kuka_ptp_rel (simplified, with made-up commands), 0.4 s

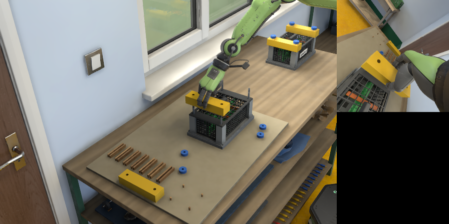R joints -62 131 67 9 121, 580 -566 201, 0 -27 -96, 100 4 -2, 42, tips 16 19 124, 24 76 125, 6 76 125, -10 43 56. Torso joints 792. Base. Camera 1668 200 1037, -62 -56 -55, -64 77 -6

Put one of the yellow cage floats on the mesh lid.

PTP_REL {A1 -0.15, A2 0.01, A3 -0.23, A4 0.18, A5 0.16}
GRIP(27.4)
SET_torso({t1 -6.7})
